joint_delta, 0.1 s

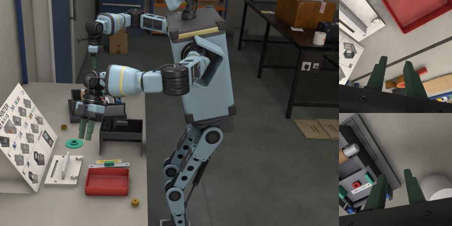R joints 105 41 -91 94 90 -90 56, 505 -218 201, 0 0 -100, -5 -100 0, 30. L joints 127 73 -122 100 67 -84 -106, 462 554 206, 14 45 -88, -72 66 22, 29. Torso joints 489. Base. Camera 284 1873 959, -9 -89 -44, -100 6 7

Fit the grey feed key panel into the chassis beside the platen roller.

L438445527393595559586495 B500500500
